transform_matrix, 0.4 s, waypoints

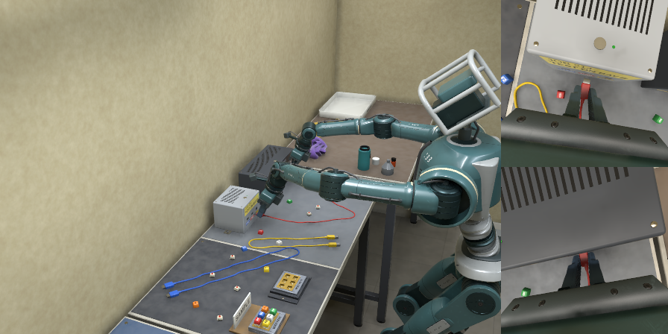R 710 -274 60, 37 0 -93, 1 -100 0, 15. L 682 103 60, 41 0 -91, 1 -100 1, 15. Base. Camera -47 1646 1066, 40 -81 -43, -90 -43 -3
right matrix: 0.929 0.009 0.369 0.710 0.010 -1.000 -0.001 -0.274 0.369 0.005 -0.929 0.060; gripper: 0.015
left matrix: 0.912 0.008 0.410 0.682 0.011 -1.000 -0.004 0.103 0.410 0.008 -0.912 0.060; gripper: 0.015
base: 0.000 0.000 0.000

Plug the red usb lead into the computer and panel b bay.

right matrix: 0.933 0.011 0.360 0.707 0.012 -1.000 0.000 -0.273 0.360 0.004 -0.933 0.058; gripper: 0.000
left matrix: 0.906 0.010 0.423 0.694 0.013 -1.000 -0.003 0.103 0.423 0.009 -0.906 0.060; gripper: 0.000
